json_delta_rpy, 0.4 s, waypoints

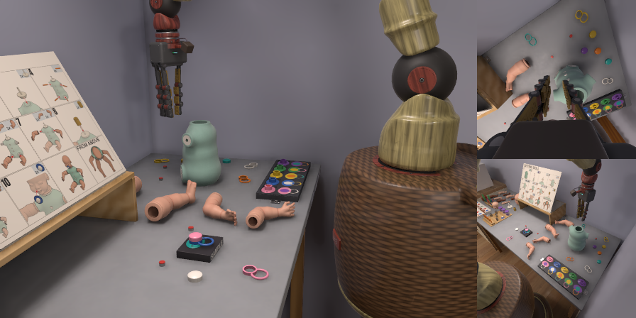R 602 -287 216, -1 1 -100, -68 -73 0, 28. Base. Camera 460 936 437, -3 -96 -29, -100 4 -1

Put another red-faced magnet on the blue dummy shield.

{"arm": {"position": {"x": 47.4, "y": -22.3, "z": -61.2}, "rotation": {"roll": -0.2, "pitch": -0.3, "yaw": -7.3}}, "base": {"forward": -0.1, "left": -0.2, "turn_left": 0.0}}
